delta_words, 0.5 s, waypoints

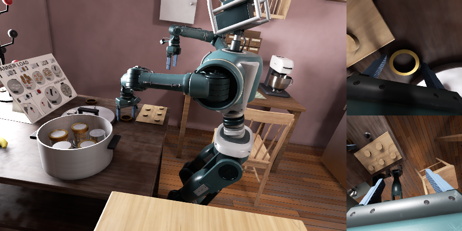R 26 302 1310, 1 100 0, 34 0 94, 100. L -205 570 1074, 0 100 0, -73 0 -68, 84. Base. Camera 588, 5 44 90, 99 -12 0

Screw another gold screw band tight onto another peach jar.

R right 0 L down 3 cw 1 close 27
